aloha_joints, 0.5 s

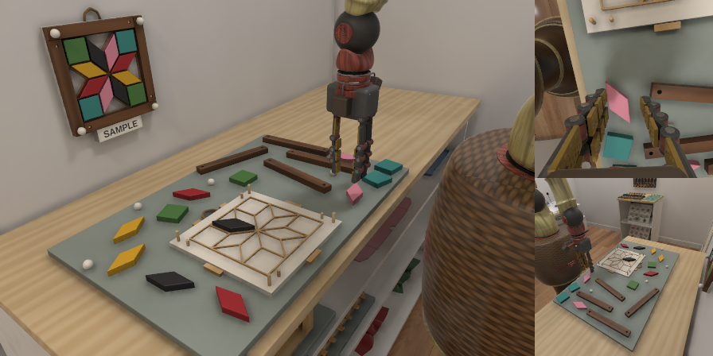R joints 3 10 32 123 1 14 -93, 398 -18 94, 0 1 -100, 100 -2 0, 44. Torso joints 292. Base. Camera 17 668 477, 59 -66 -46, -76 -65 -4
[0.055, 0.169, 0.567, 2.147, 0.024, 0.252, -1.631, 0.33, 0.292, 0.000, 0.000, 0.000]

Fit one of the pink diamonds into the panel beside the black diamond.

[0.114, 0.220, 0.613, 2.130, -0.018, 0.174, -1.716, 0.33, 0.292, 0.000, 0.000, 0.000]
